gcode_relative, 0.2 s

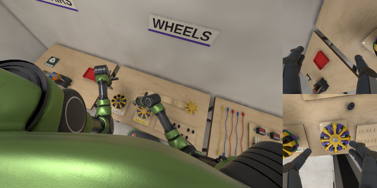R 341 86 188, 0 0 -100, -11 -99 0, 97, tips 0 -57 145, 12 57 147, -12 57 147. L 489 405 217, 51 23 -83, -75 -34 -56, 126, tips 0 75 145, 12 -74 147, -12 -74 147. Base. Camera 90 18 1034, 39 11 -91, 27 -96 0

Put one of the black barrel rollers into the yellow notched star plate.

T1 G91 G1 X-1.6 Y-6.2 Z0.2 A-0.1 B0.1 C3.5 S74.9
T1 M100 (thumb) 0.0 11.4 0.0
T1 M100 (index) 0.0 -10.1 0.0
T1 M100 (middle) 0.0 -10.1 0.0
